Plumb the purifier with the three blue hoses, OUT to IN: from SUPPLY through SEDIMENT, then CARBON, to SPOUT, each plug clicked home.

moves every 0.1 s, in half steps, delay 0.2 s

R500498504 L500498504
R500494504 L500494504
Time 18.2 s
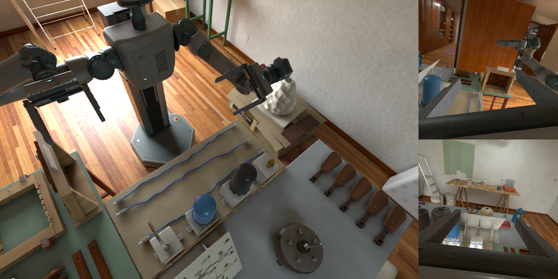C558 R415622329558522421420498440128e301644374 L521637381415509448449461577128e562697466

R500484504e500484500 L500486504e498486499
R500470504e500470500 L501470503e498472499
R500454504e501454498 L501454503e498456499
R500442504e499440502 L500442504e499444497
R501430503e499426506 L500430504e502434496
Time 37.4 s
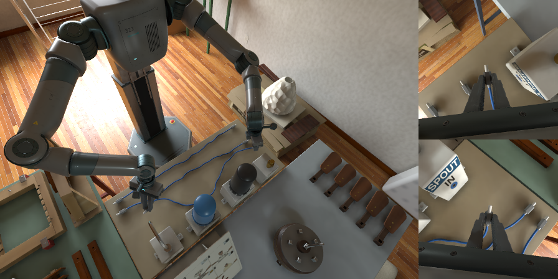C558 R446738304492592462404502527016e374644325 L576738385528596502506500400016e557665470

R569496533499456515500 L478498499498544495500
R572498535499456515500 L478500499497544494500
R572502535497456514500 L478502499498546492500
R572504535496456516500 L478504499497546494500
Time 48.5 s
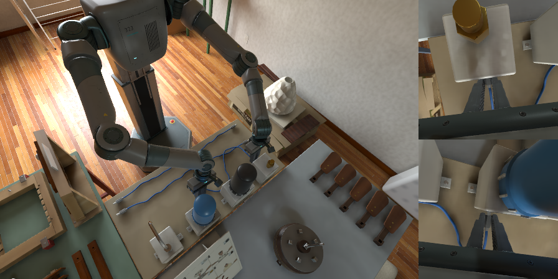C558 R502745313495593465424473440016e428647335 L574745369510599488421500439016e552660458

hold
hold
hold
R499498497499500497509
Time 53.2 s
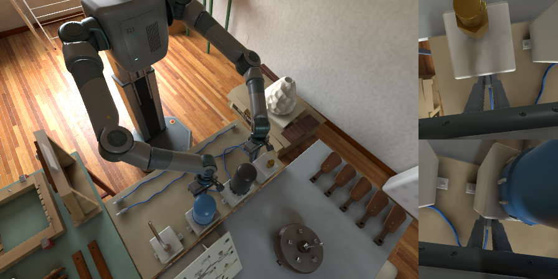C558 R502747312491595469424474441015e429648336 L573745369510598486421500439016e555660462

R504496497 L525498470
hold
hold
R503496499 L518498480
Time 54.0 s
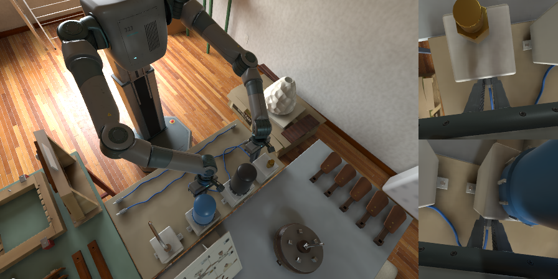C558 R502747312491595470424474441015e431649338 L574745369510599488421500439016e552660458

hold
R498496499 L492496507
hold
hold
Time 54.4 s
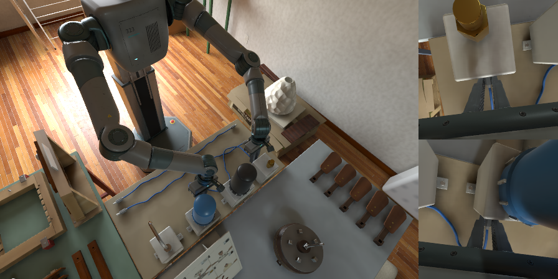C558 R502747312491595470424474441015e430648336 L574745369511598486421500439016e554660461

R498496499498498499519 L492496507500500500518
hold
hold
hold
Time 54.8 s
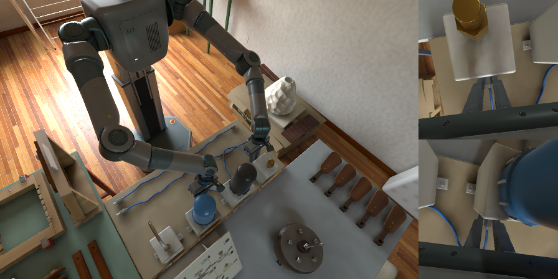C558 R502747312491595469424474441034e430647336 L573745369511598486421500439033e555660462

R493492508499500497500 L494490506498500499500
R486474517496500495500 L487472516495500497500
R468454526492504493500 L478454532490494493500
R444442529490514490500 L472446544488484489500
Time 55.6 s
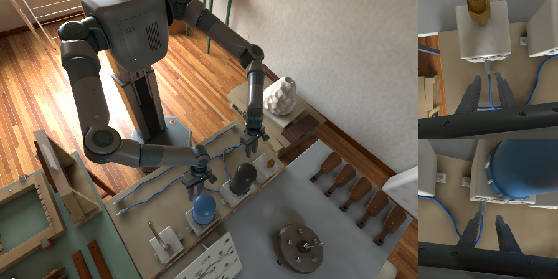C558 R495739316495593464419475447037e420642331 L569737376518596480425500433037e561659474

R415500488496546491503 L491504525495456493503
R415498488494548490500 L491504525495456493500
R415498488493548492500 L491500525495456493500
R415498488493548492500 L490500527496456491500
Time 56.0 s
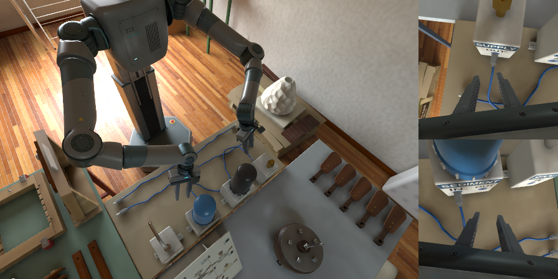C558 R480737315491593463407480470040e408642327 L567736381528594481444500417040e562660477

R417500489494546494500e452502492 L492500527496456491500
R417500489492546493500 L493500526499456490500
R418498488492548493500 L495500527499458490500
R418498488492548493500 L493500526499458490500
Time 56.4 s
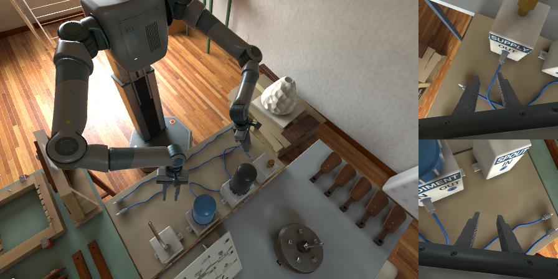C558 R466737313486592463401484498040e397643325 L566737385536592487467499405040e560664476

R418500488491548495500 L493502526499458490500
R417502489490548497500 L491502525500456491500
R417504489490548497500 L493504526500456491500e481506464
R420506488490546497500 L493506526501456489500e484494462
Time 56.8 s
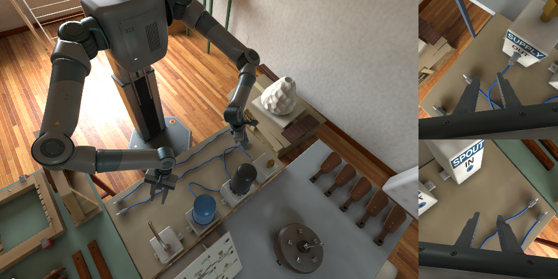C558 R452737311479591463404489526040e388644324 L565737389543590496492499400040e557667474

R420508488490546497500 L495508527501458489500e487486461
R419510490489546499500 L493510526503458490500e486484458
R420512488489548499500 L493512526502458492500e486484458
R420514488488548501500 L493516526504458493500e484484457
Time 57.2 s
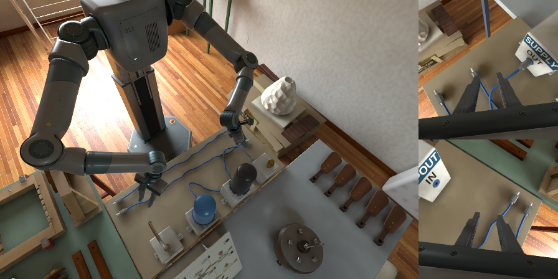C558 R437739308470589466417493555040e378645325 L563739393548587510521500402040e554666467

R424514489490544501500 L494514524504460493500e482490458
R434512492490538501500 L495514522504464493500
R447510497493530501500 L495512518503472495500
R462506498496522500500 L497508514502480496500
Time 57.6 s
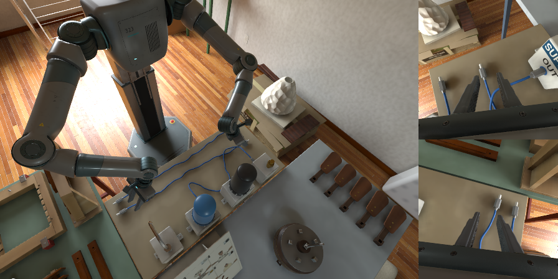C558 R425741306462587469433497574040e373647325 L563741397548585522541500409040e553664462

R476502498497514501500 L497504510501488498500
L499502506501494498500
L500500504
hold
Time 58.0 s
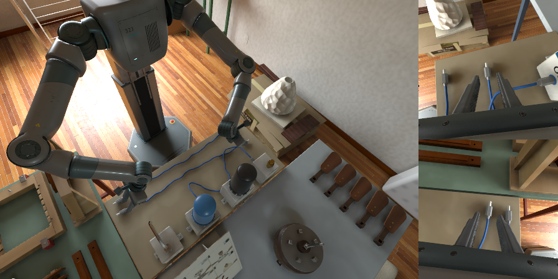C558 R417743305458586472444500583040e369648326 L562743399547583530554500416040e550666460

hold
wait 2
R500496504 L503498504
R502496505
hold
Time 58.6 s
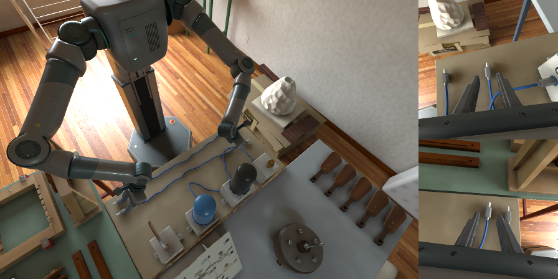C558 R417743305457586473445499584040e369648326 L562743399547583530554500416040e550666459

L500498504
hold
hold
hold
R493514496 L508516507
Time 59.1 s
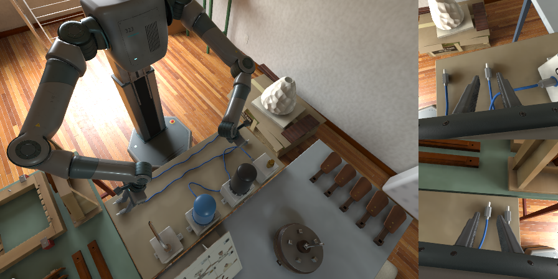C558 R417743305457586472445499584040e369648326 L562743399547583530554500416040e550666459

R484530491 L516532513
R479540489 L521540516
R481538490 L521536516
R485532490e504508502 L518532512
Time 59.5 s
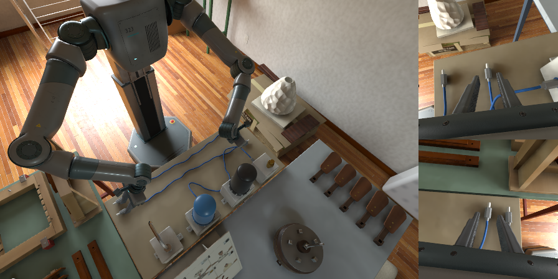C558 R416746304457586473445499584040e369649326 L564746400547583531554500416040e550667460

R486528492 L516528513
R489518494 L510520510
hold
hold
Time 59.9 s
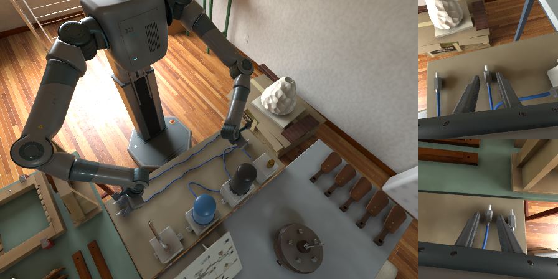C558 R413752302457586473445499584040e369651327 L567752402547583531554500416040e549669462

hold
R501496503500502500460 L499498502500500500460
hold
R501498503
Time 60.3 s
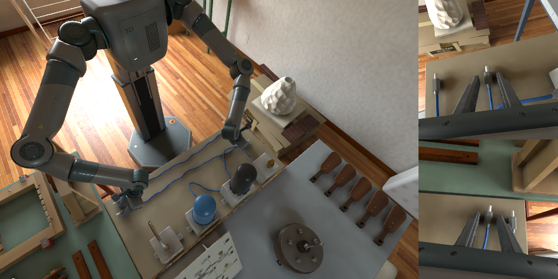C558 R412753302457586472445499584037e368651327 L567753403547583530554500416040e549670462

hold
R500494504 L499494502
R502478513498498499500 L492478498
R508458523498494499500 L484458491498504499500
R528444529500482500500 L474446477498514499500
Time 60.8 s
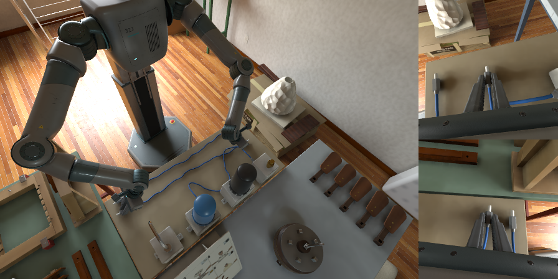C558 R412753302457586473446499584016e368651327 L567753403547583531554500416016e550669462

R546442529500470500500 L468444467500526500500
R560450523500460500500 L467452460502536501500
R567460518500454500500 L468460458502542501500
R569468515500452500500 L468468458500542500500
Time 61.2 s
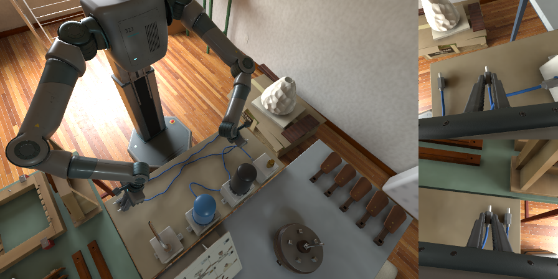C558 R416746306460586469439500579016e368648326 L564746399549583527549499413016e551667461

R569472515500452500500e533484493 L468472458499544502500
R568478514500452500500 L468478458499542502500
R566482513500452500500 L468484458499544502500
R568486514500452500500 L469486456500544500500
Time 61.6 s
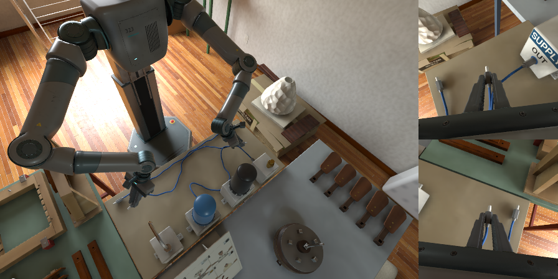C558 R428740308470586459420500560016e372646325 L558740391554583515526500403016e551663459

R569490512500452500500 L471488457500544500500
R567492511500452500500 L471492457500542500500
R569494512500450500500 L470496459497542501500
R568496514501450498500 L470498459497542501500
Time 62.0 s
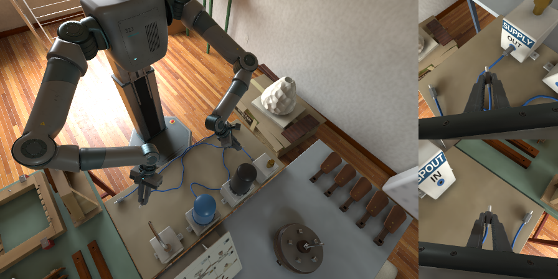C558 R439738310482586452406499535016e376644325 L553737384556583500500500400016e552660458

R568498514501450498500e522492498 L468498458499544502500e502484492
R566500513501452498500 L469498456500544500500
R567500511500452500500 L469500456500544500500
R567502511500452500500 L470502459500544500500
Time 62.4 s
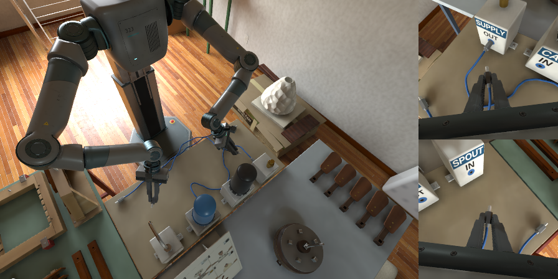C558 R452738311498586450400499503016e380643324 L547737375554583484472500404016e552657456

R569502512500452500500 L470502459499544502500
R568502514499452497500 L470502459499544502500
R568504514499452497500e523492499 L470506459497542501500
R569508512501452498500 L471508457498542499500
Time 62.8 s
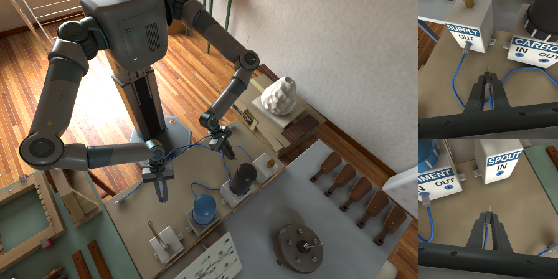C558 R462738313510586451402499479016e382642324 L543738369549583473451500413016e552656456

R570510509500452500500 L475510454500542500500
R569514499500458500500 L484512450500538500500e492492485
R564516491500464500500 L493516451499532502500
R551518482501478498500 L505518457499520502500
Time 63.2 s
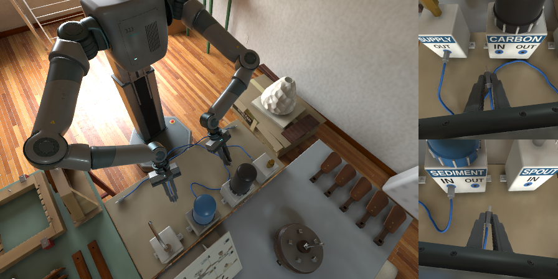C558 R474740314524586456412500452016e386641324 L538739361541583462431500427016e552655456

R536516479501488498500 L514516466
R518510483 L513512480
R510504490 L508506489
L504502497498500499500
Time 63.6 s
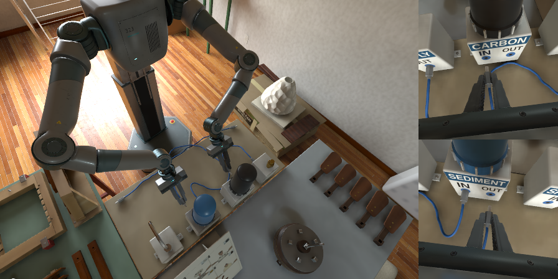C558 R483743311531587461421500439016e390642324 L538742353534583456422500438016e551655453

L502498501
hold
hold
R507496495497500501500 L504498497498502499500
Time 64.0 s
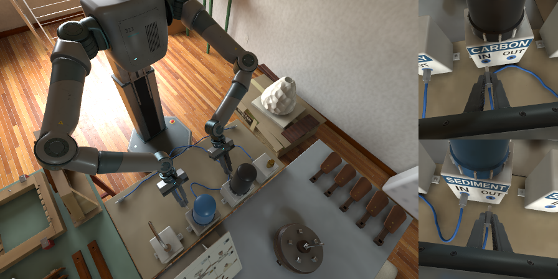C558 R484744310531586461421500438016e391642324 L539743351534583456421500438016e550655453

R515494485 L507498492
R518494483 L510498490
R516496484e518492501 L511498488
R512498486 L511498488
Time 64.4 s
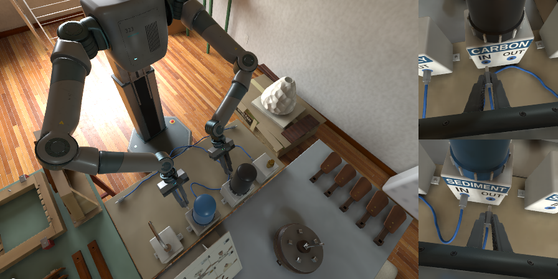C558 R485744309531586460421500438016e392642324 L540743350534583455421500439016e550655452

R512496486 L512496486
R513496484 L512496486499500497500
R515496485498498499500 L515496485
R517496482 L516496484496502498500
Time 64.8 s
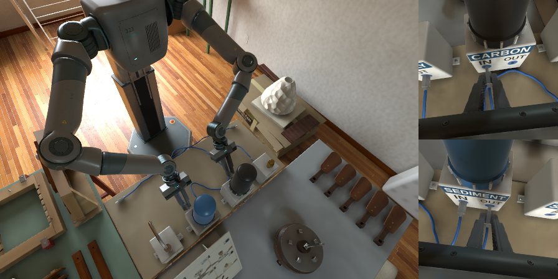C558 R488744305531586460421499438016e395642324 L542744348534583455421500439016e549655451

R520498476496500495500 L520496476495502497500
R523498474 L523498474
R523498474 L521498473494500494500
R526498469494500494500 L526498469e488500484
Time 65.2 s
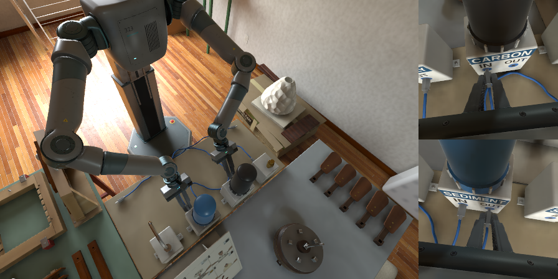C558 R489744304531586460422500438016e396642325 L543744346534583455421500439016e548656450

R531498464 L529498463
R531498464 L531498464
R528498465 L525498470
R518498480496498495500 L518498480
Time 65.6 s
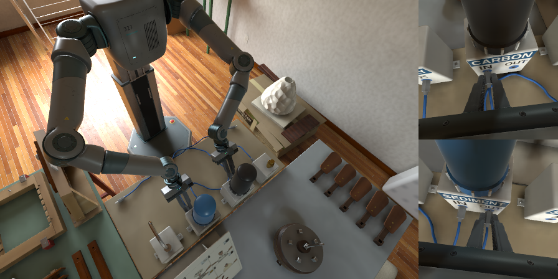C558 R490744303531586460421500438016e398643325 L544744345535583456421501439016e546655448

R511496488497498496500 L511496488495502497500
R503496499e492494498 L503496499496502500500
R495496509498500499500 L495496509
R494496511 L494496511
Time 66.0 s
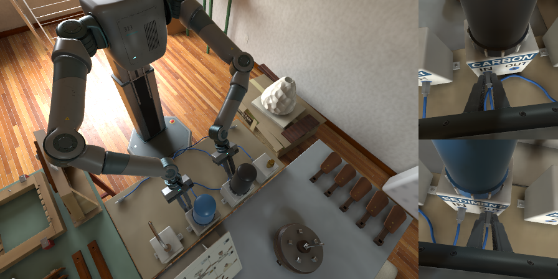C558 R490744303531587460422500438016e397642325 L544744345535583456421501439016e547655448

L494496511498500499500
R495496509
hold
hold
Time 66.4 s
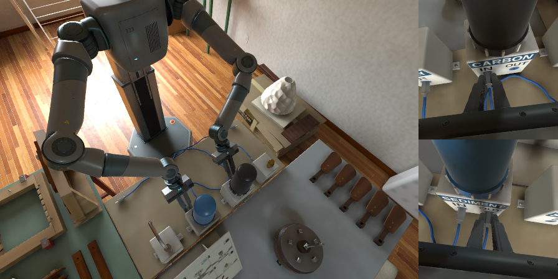C558 R490744303531586460422500438016e396641324 L544744345534582455421500439016e549655450

R495496509500500500518 L495496509500500500518
hold
hold
hold
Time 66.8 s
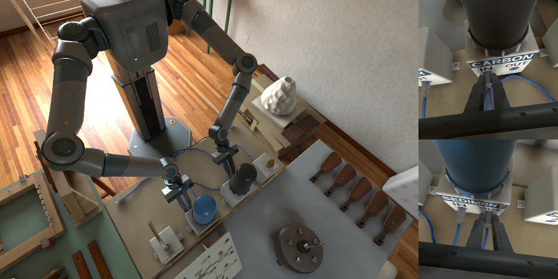C558 R490744303531586460422500438031e396641324 L544744345535582455421500439016e549655450

R499498502 L501498503
R493484510 L493484510
R481464522 L485464524
R459442537498508499500 L476444548500494500500
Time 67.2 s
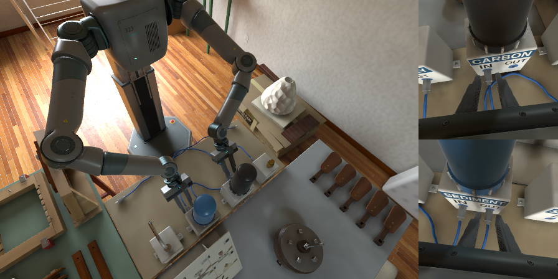C558 R489744304531586460422500438034e396641325 L543743346535582455421500439034e548655450

R440434547498516499503 L473436572500486500503e531468526
R422442547498530499500e454480493 L475444589502476501500
R415456540498538499500e459490496 L483460595502468501504
R412474532500544500500e469498499 L492476594504464502500
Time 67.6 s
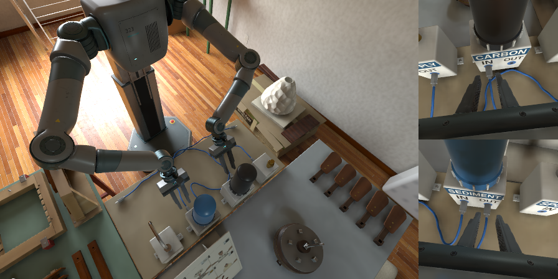C558 R484736308530586459419500441037e389638323 L540736352536582456422500437036e552651454

R413486526500546500500e477506501 L499488590503462504500
R417494519499546502500 L503498588503462504500
R419500515499546502503 L504504584501462503500
R423506513499546502500 L505506583502462501500
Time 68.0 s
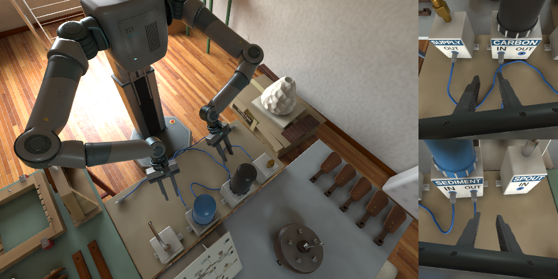C558 R468731315519586452407500464037e381637323 L538731369543583465438500422040e557650460

R425510512500546500500 L509510580502462501500
R425514509500546500500 L510512578504462502500
R425514507500546500500e489514503 L510514578503462504500
R427516508502546501500 L508516577503462504500
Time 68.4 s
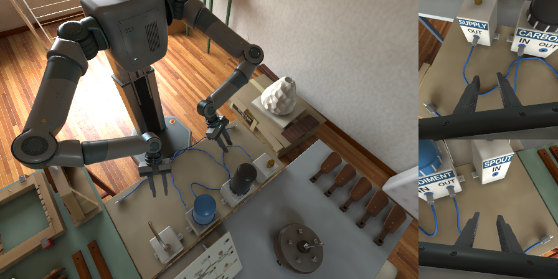C558 R454732316505586448400500491040e378641324 L539732383549584476457499410040e558654464

R428516507502546501500 L511516576501460503500
R428516507502546501500 L511516576501462503500
R428518507502546501500 L511516576501462503500e505518525
R428516507502546501500 L511516576501462503500e508506523
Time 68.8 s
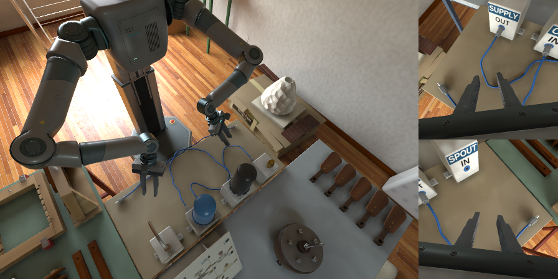C558 R442735317491586450402500518040e375643324 L541735396551585488478500402040e559659469

R428516507502546501500 L511518576501462503500e512494520
R428516507503546499500 L511518576501462503500e512498525
R426516506503544499500 L511516576500462504500e511506531
R428516507503544499500 L511516576500462504500
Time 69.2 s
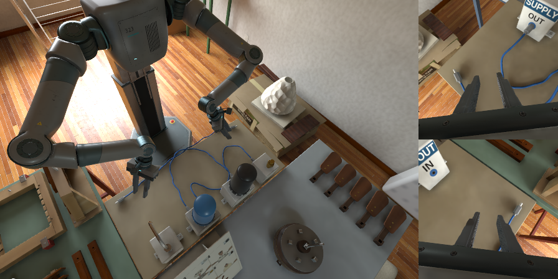C558 R432738318480587454408500540040e371645325 L542738406551586498497500400040e560660472

R433514507503542499500 L509516571500462504500
R439514508503538499500 L510514565500466504500
R449512506501534498500 L507512554500472504500
R461508504501526498500 L507508542499480502500
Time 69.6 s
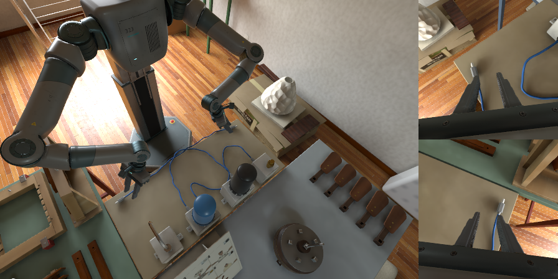C558 R419741319469587462422500562040e365646326 L544741419548587509520500402040e562661478

R473504504501518498500 L503506529499486502500
R485502503 L501502519
L501500510
hold
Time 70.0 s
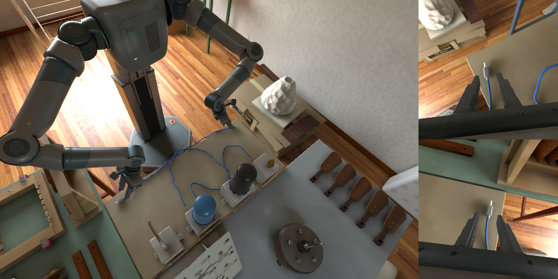C558 R412743319464588469434500575040e360647327 L545743427544588516534500406040e563664484

hold
hold
R495514497 L505516503
R490530490e506506501 L513534505
R484540487 L517544507
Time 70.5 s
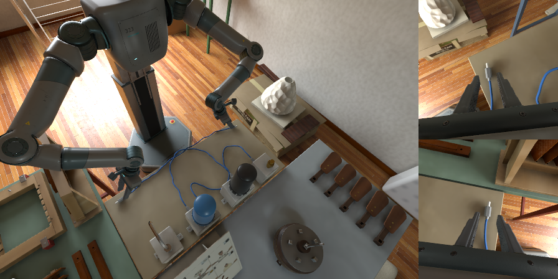C558 R411743319464588470435500576040e360647327 L546743427544588516534500406040e563664485

R485538485 L519540508
R485534490 L516536509
R487530491 L513530509
R491518495 L510520507
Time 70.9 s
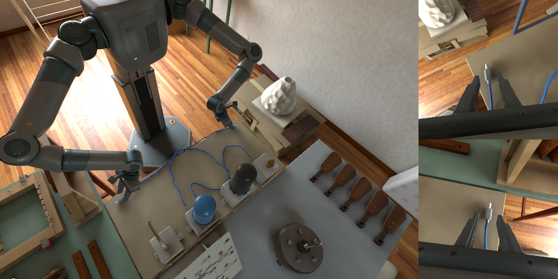C558 R409749317464588470435499576040e360648328 L548749428544588516534500406040e562666486

R495508497
hold
L501500503
R498498504500500500460 L501500503500498500460
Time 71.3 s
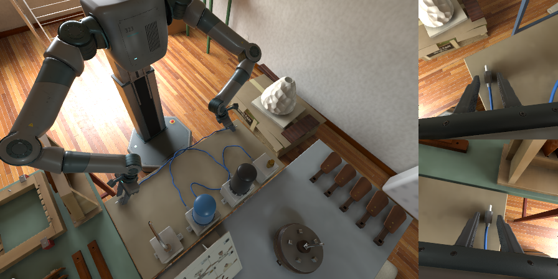C558 R408753316464588470435500576040e359650328 L550753429544588516534500406040e562667487

hold
L499498502
hold
R501494503 L497494501
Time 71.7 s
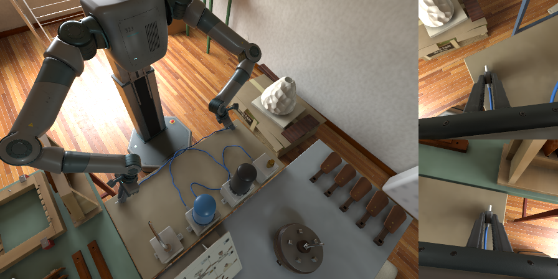C558 R407753316464588470435500576016e359650328 L550753429544588516535500406016e562667487

R508478507 L492478498
R516458509500498500500 L485460490500504500500
R527446505500486500500 L476448469500512500500e504474468
R534444496501474503500 L469444447500524500500
R542450486503462504500 L467450430500530500500
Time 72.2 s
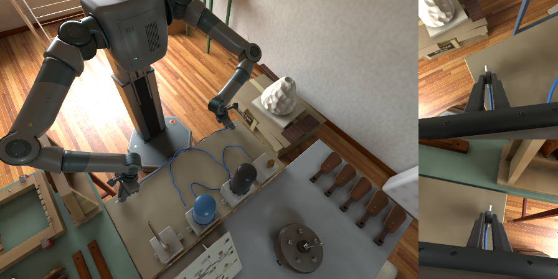C558 R408751316464588470434500575016e359649328 L549751428544588516535500406016e562667487

R543458480503458506500 L469458422500536500500
R542466477503454504500e518476492 L471468419500536500500
R542472477503454504500 L473472419500538500500
R542478477503454504500 L473476419500538500500
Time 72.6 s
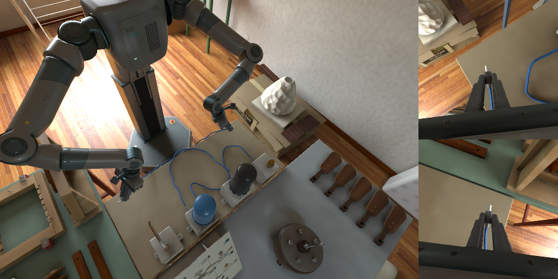C558 R415742314469588465422497562016e360645327 L544742418546588509520500402016e561662478

R542480477503456504500 L473480419497538501500
R540486476500456504500 L473486419497538501500e485478451
R542488477500454504500 L472490421497538501500
R542492477500454504500 L473492419500538500500
